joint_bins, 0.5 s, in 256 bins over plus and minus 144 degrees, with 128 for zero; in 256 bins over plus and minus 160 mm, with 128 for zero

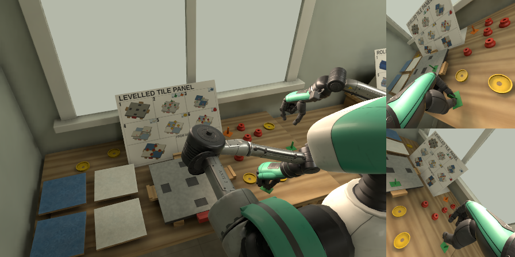R joints 97 67 -75 114 -98 69 -156, 509 -203 218, 0 1 -100, 90 43 1, 14, tips 15 26 124, 15 67 125, 7 43 74, -10 40 66, -21 39 59. L joints 103 5 -106 112 66 -102 142, 376 -46 58, 1 -1 -100, -83 -56 0, 0, tips 15 -39 124, 17 -52 126, 6 -44 67, -10 -41 60, -21 -40 54. Torso joints 248. Base. Camera -140 426 798, 75 -28 -60, -35 -93 0

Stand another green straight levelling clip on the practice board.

128 128 128 128 128 128 128 38 128 128 128 128 128 128 128 128 128 128 128 128 128 128 128 137 136 126 124 138 129 127 0 128 128 128 128 128 128 128 128 128 128 128 128 128 128 128 128 128 128 128
